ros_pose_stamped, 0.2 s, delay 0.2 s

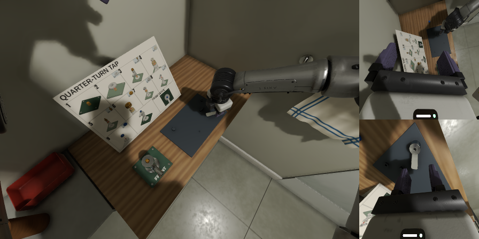R 527 -190 92, 9 -13 -99, -93 -36 -3, 43. L 530 103 518, 48 -54 -69, -87 -42 -27, 94. Base. Head -4 62. Camera 225 -5 575, 47 -4 -88, -8 -100 0
right_pose: {position: {x: 0.5266, y: -0.1900, z: 0.0924}, orientation: {x: 0.820, y: -0.566, z: 0.075, w: 0.031}}
right_gripper: {position: 0.0430}
left_pose: {position: {x: 0.5303, y: 0.1034, z: 0.5178}, orientation: {x: 0.753, y: -0.529, z: 0.380, w: 0.090}}
left_gripper: {position: 0.0940}
base: {forward: 0.0000, left: 0.0000, turn_left: 0.000}
head: {pan: -0.077, tilt: 1.074}

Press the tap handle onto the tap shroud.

right_pose: {position: {x: 0.5438, y: -0.2152, z: 0.0681}, orientation: {x: 0.765, y: -0.637, z: 0.074, w: 0.064}}
left_pose: {position: {x: 0.5301, y: 0.1036, z: 0.5178}, orientation: {x: 0.753, y: -0.529, z: 0.380, w: 0.090}}
base: {forward: 0.0000, left: 0.0001, turn_left: 0.000}
head: {pan: -0.074, tilt: 1.073}
